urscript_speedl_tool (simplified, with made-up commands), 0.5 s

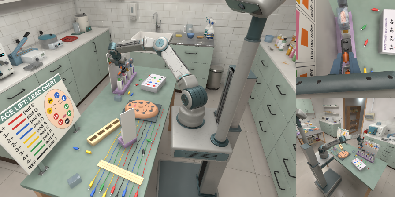R -224 618 1322, 10 84 53, 96 6 -27, 15. Base. Camera 831, -1 58 81, 100 1 0

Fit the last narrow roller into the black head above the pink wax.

speedl(in_tool([0.048, 0.000, 0.043, 0.00, 0.00, 0.00]), a=5)
rq_move(226)
set_base([0.000, 0.000, 0.000])
